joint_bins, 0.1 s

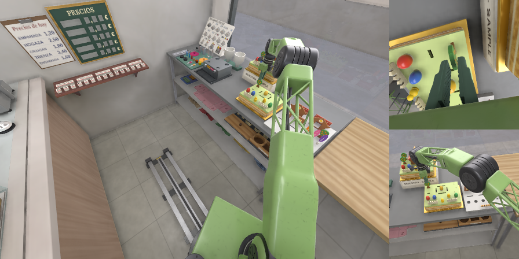R joints -13 66 44 0 71 -51, 1130 248 116, 0 0 -100, 90 -44 0, 14. Torso joints 664. Camera 7 230 760, 54 29 -79, 47 -88 0

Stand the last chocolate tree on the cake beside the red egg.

129 124 135 128 125 127 51 128
